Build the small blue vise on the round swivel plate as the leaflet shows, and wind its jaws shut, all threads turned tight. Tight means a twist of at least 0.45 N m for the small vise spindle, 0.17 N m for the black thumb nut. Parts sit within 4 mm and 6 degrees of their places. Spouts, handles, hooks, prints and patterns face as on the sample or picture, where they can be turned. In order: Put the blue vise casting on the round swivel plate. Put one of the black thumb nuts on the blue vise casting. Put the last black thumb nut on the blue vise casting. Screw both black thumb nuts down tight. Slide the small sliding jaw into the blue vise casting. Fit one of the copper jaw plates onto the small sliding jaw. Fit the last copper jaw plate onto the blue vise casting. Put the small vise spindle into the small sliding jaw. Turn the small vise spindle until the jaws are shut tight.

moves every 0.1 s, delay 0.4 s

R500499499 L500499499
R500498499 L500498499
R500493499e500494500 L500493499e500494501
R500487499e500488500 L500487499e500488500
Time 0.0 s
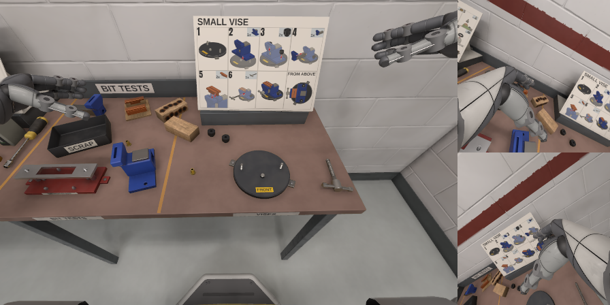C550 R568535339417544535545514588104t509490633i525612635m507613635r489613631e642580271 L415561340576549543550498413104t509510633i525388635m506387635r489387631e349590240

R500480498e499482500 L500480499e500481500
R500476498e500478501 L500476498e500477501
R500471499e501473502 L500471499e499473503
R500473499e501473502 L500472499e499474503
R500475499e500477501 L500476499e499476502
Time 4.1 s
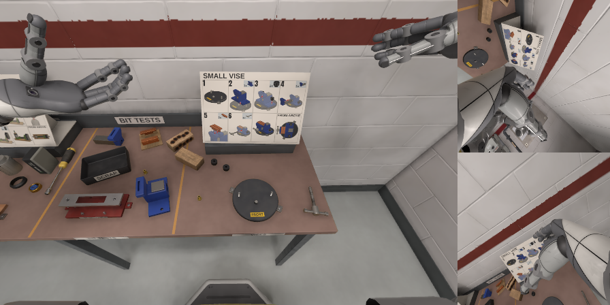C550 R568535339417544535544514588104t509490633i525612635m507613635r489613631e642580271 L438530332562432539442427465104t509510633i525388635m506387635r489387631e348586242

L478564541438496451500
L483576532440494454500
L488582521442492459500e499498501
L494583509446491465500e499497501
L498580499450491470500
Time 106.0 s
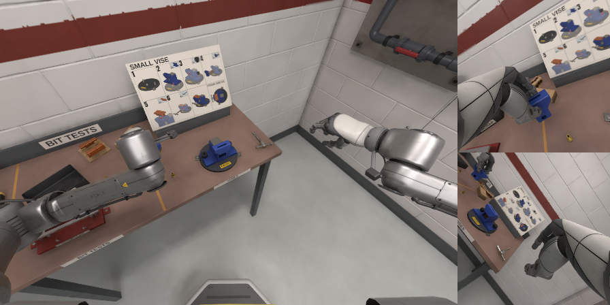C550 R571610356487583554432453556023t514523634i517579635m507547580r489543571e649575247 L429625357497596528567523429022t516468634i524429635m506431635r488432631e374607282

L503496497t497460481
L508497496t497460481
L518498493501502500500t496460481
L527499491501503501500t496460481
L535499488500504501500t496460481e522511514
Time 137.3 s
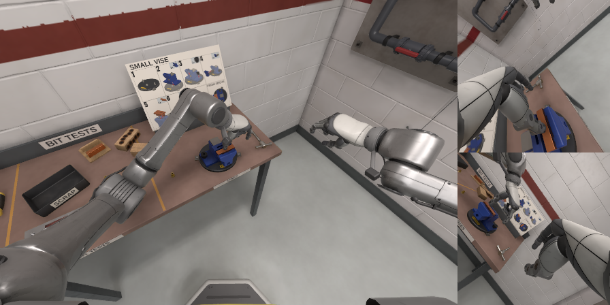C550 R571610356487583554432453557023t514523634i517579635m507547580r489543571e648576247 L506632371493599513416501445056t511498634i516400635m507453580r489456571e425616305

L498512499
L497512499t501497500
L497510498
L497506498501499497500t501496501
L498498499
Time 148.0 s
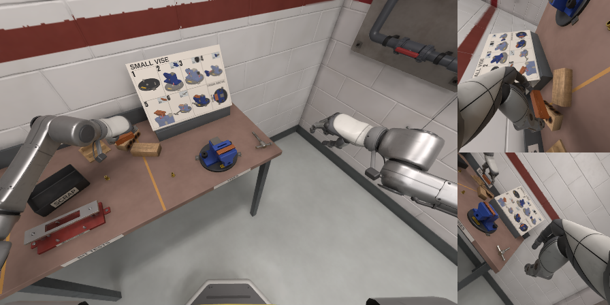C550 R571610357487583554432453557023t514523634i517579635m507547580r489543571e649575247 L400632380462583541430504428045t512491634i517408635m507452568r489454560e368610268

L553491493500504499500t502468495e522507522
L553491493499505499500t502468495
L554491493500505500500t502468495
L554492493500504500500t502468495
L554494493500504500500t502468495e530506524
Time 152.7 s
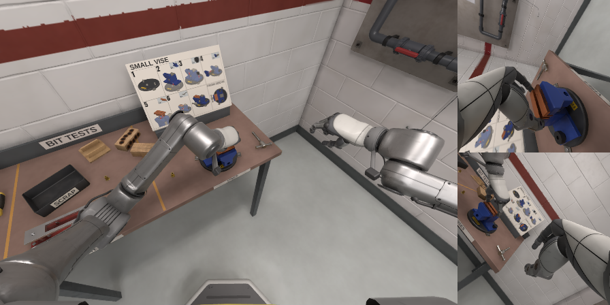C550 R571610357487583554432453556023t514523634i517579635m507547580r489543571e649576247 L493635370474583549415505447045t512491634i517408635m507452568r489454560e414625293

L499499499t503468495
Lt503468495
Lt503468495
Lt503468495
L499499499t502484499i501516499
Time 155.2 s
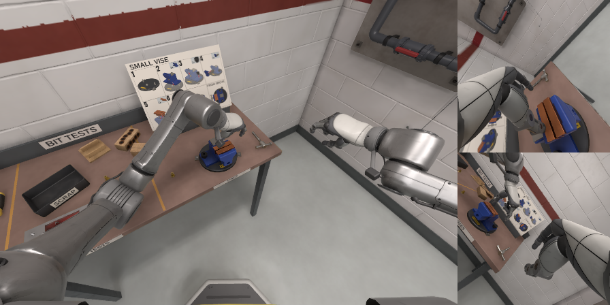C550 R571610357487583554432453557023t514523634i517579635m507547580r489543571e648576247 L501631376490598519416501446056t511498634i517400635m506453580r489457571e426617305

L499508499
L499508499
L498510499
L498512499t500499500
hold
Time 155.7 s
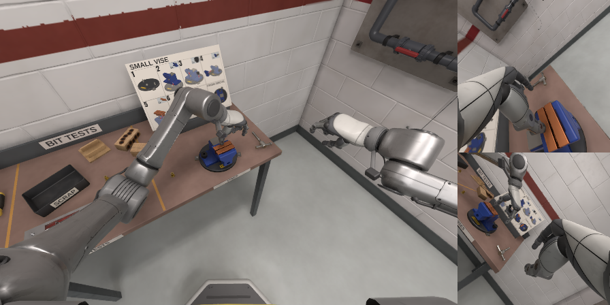C550 R571610356487583554432453557023t514523634i517579635m507547580r489543571e649576247 L502632377493599512416501446056t511498634i517400635m506453580r489457571e427617305

hold
L497508499t500498501
L497501499t500497501
L497493498
L498483498
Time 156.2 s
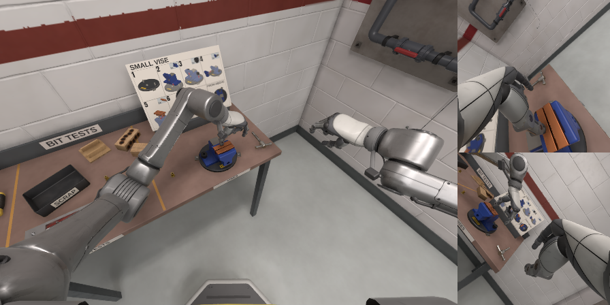C550 R571610357487583554432453556023t514523634i517579635m507547580r489543571e648576247 L502633378491599512415498447057t510499633i517400635m506453580r489457571e428616307

L500473497
L501473497t500501500
L500481497
L499489499
hold
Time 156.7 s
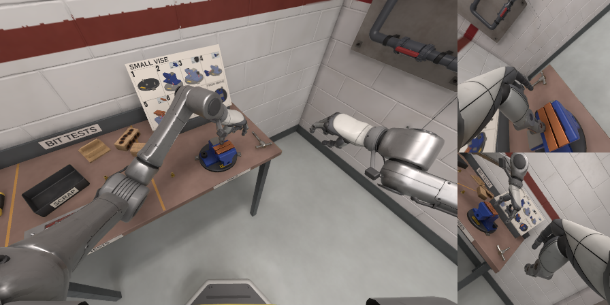C550 R571610356487583554432453557023t514523634i517579635m507547580r489543571e649575246 L502629377493599512416500446054t511497634i517400635m506453580r489457571e427614307

hold
hold
R498501500500499499500 L495498497501500500500
R496503503500497498500 L489498496502499499500
R492507507500494497500t501509499i501491499m500500499r500500499 L480497494503498498500
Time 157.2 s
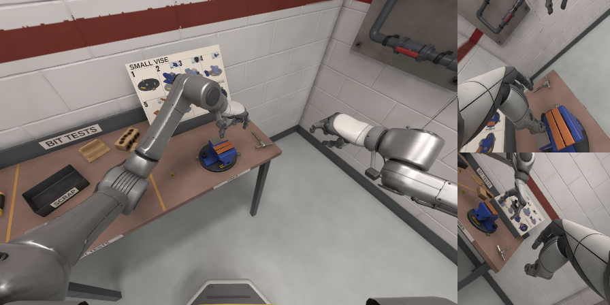C550 R571610356487583554432453557023t514523634i517579635m507547580r489543571e649576246 L503622377493599512416501446055t511497634i517400635m506453580r489457571e427612309

R488511512500491495500t500500501i500499500m500501500r500500501 L471495491504498497500
R484515516499488493500t500499500i499500500 L461494488506498497500
R482518520499485492500t501511497i501489497m500500499r500500499 L453493486507497496500
R480520521499484492500t500501500i499500500m500500501r500500499 L448492484508497496500
R480521522499483492500t500504500i500497500m500499500 L447492484508497496500
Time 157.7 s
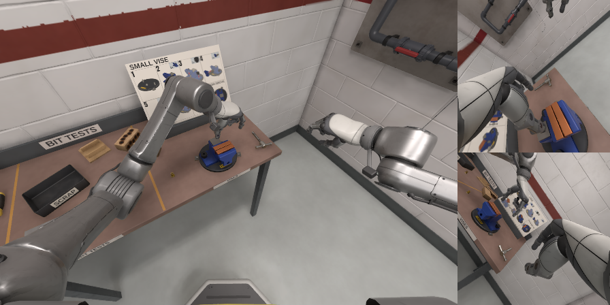C550 R568613360486584553426456551016t515528634i517574635m507547579r489543571e648573253 L495621375495599516417505445055t511497634i517400635m506453580r489457571e421615306

R482519520499484492500t499494502i499506502m500500501r500500501 L451493485507497496500
R484516518499486493500 L457494487506497496500
R484516516499487494500 L459494488506497496500
R485516516500487494500 L459494488506497496500e472504469
R485516517500487493500e455458555 L458494487506497496500
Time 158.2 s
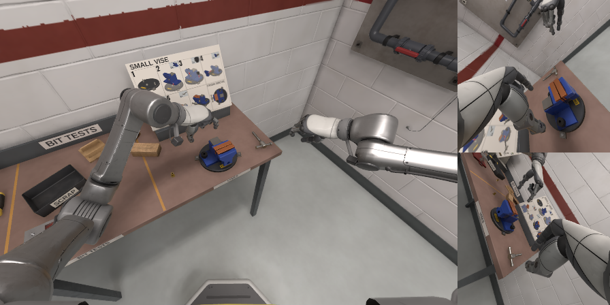C550 R559624371484587548409468528014t515529634i517573635m507547580r489543571e643558278 L471617368501595530421519442055t511497634i517400635m506453580r489457571e402622290

R484518519499485492500e449471554 L455493486507497496500
R482521520499483492500e443482553 L450493485508497495500
R481523521499482492500e442494548 L448493485508497495500
R480523522500482492500e445508541 L448494485507497495500
R481522522500482493500e452522533 L455494487506498496500
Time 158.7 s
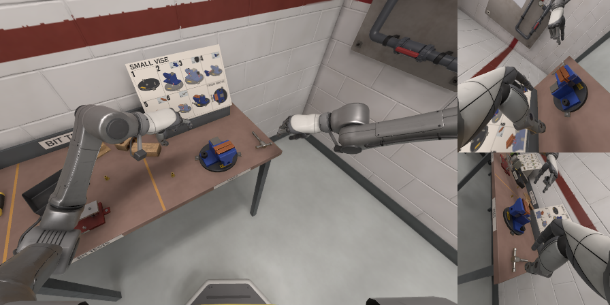C550 R552633381483588543403478505018t515526635i516575636m507547580r489543571e624537304 L450613362507591541426532441055t511497634i517400635m506453580r489457571e388625272

R482522521500483493500e457528526 L464495489506498496500
R485520518500485494500e463531520 L475496492504498497500e499501485
R487515515500488496500e469530515 L484498495e499502489
R491511511500492497500e478525509 L493499497501499500500e499500496
R494506506501495498500e487518505 L498499498
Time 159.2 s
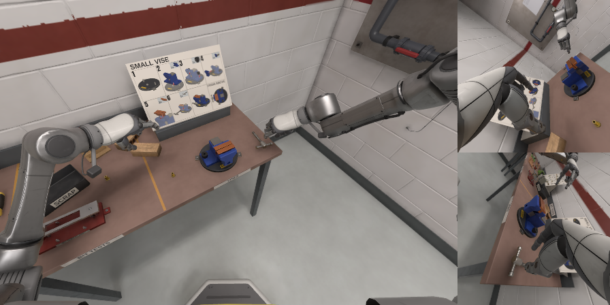C550 R542645392481591537404491474018t515526635i516575636m507547580r489543571e599542324 L427610356512585552431545443055t511498634i517400635m506453580r489457571e380626252

R497502502501497499500
hold
hold
hold
hold
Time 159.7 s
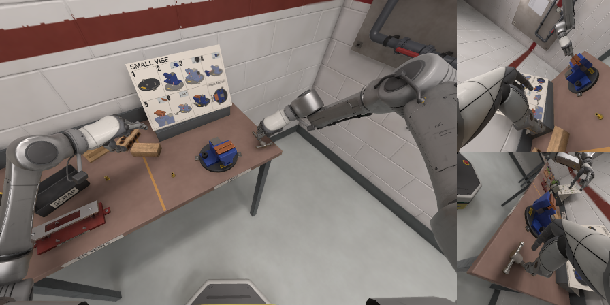C550 R537650397481592534408496460018t515526635i516575636m507547580r489543571e590551328 L422610355512583554433547443055t511498634i517400635m506453580r489457571e379627248

hold
R502500499 L502499499
L503499499
R502500499
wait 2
R500501499
R500504499e499512500
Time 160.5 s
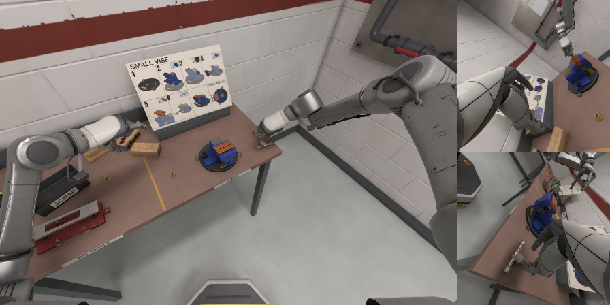C550 R538651398481592534409496460018t515526635i516575636m507547580r489543571e590552328 L422610355512583554433547443055t511498634i517400635m506453580r489457571e379627248

R500508499e500519500
R501512499e501523498
R501516498e499525498
R501517499e497526498
R500514499e496524499
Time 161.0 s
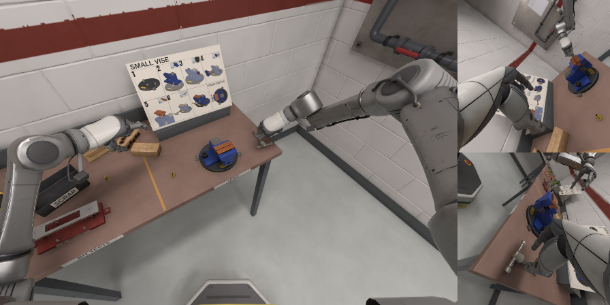C550 R538653398481592534409496460018t515526635i516575636m507547580r489543571e590555327 L422610355512583554433547443055t511498634i517400635m506453580r489457571e379627248

R500511499e496518498
R501507499e496513499
R501504499
hold
R500500498
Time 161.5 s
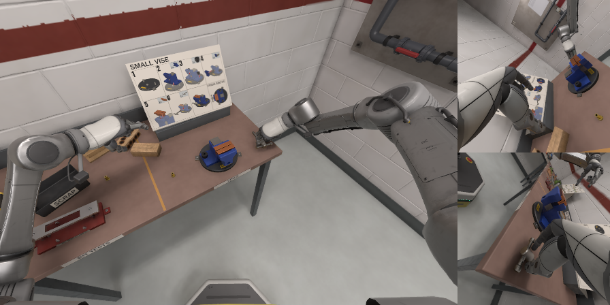C550 R538660398481592534409496460018t515526635i516575636m507547580r489543571e590564326 L422610355512583554433547443055t511498634i517400635m506453580r489457571e379627248

hold
hold
Rt501504500i500497500
Rt501507500i500494500
Ri500494500
Rt501507500i500494500
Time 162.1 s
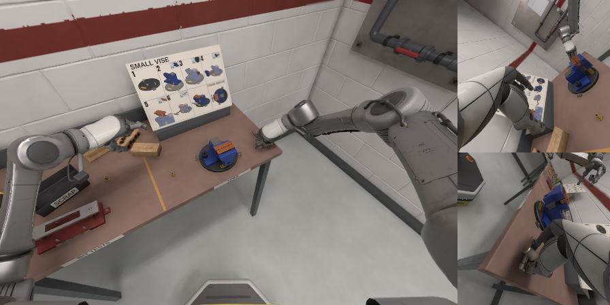C550 R538662398481592535409496460019t514526635i516575636m507547580r489543571e590566326 L422610355512583554433547443055t511498634i517400635m506453580r489457571e379627248

Rt501507499i500498499
Rt501507499
Rt500504499i500497499
Rt501515496i502484496m500500498r500500498
Rt503528490i505472490m500500496r500500497
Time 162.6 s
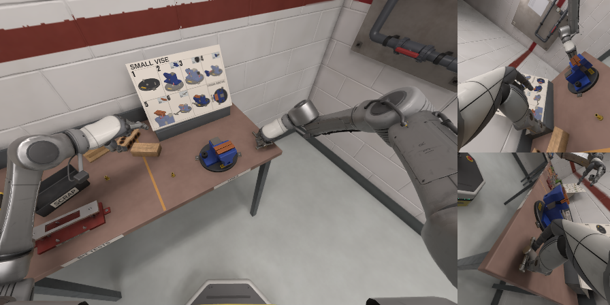C550 R538662398481592535409496460010t515532635i517569636m507547580r489543571e590566326 L422610355512583554433547443055t511498634i517400635m506453580r489457571e379627248

Rt504537484i506465484r500500497
Rt504536484i504467484m500500497r500500497
Rt504536484m500500497r500500497
Rt505536484m500500497r500500497
Rt504532486i505470486m500500497r500500497
Rt505535484i506467484m500500497r500501497
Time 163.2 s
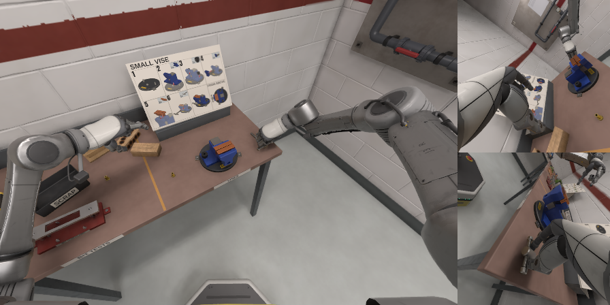C550 R538662398481592535409496460006t516534635i521566635m507547576r489543568e590566326 L422610355512583554433547443055t511498634i517400635m506453580r489457571e379627248

Rt504535484m500500497r500501497
R500498499t505535484m500500497r500501497
R500495499t505535485m500500497r500501498
R500489499t504532486i506470486m500501498
R500483498t503527490i504474490m500501498r500501499
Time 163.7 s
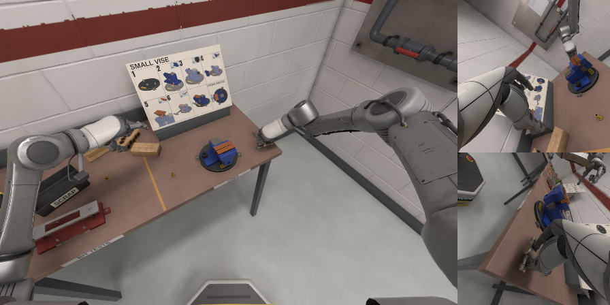C550 R538662398481592535409496460006t516534634i517566635m507547572r489544563e590566326 L422610355512583554433547443055t511498634i517400635m506453580r489457571e379627248

R499477493t504531488i506471488m500501499r500502499
R497473488501499499500t504534485i506468485
R493470480502499497500t505535485i507466484
R489469473502499496500t505535485
R486470464503498496500t504535485
